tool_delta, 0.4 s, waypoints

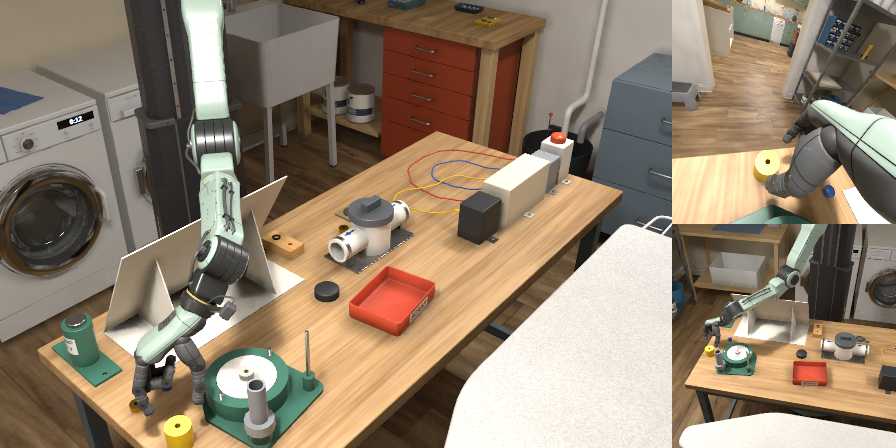R -295 883 846, 9 95 -30, -96 0 -28, 41, tips 19 15 149, 19 98 150, 8 52 90, -13 49 80. Base. Camera 1819, -1 53 85, 100 1 0

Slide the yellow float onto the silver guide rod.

R501498542500500500499t500501500i500499500m500500500r500500500 B500500500
